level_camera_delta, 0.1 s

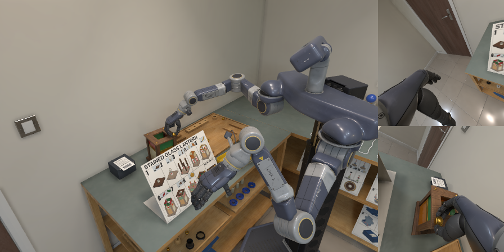R -124 752 1238, 1 100 0, -99 1 -16, 18, tips 14 30 124, 24 63 125, 6 64 125, -10 40 61, -21 40 55. L 49 600 582, 0 100 0, 97 0 26, 96, tips 15 12 123, 21 -106 124, 4 -106 125, -13 -107 122, -28 -104 102. Base. Camera 963, -2 49 87, 100 4 0

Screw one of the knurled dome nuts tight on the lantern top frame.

R499500499500535500485t502511498i499494499m500495499r500500498l500500498 L500500500 B500500500
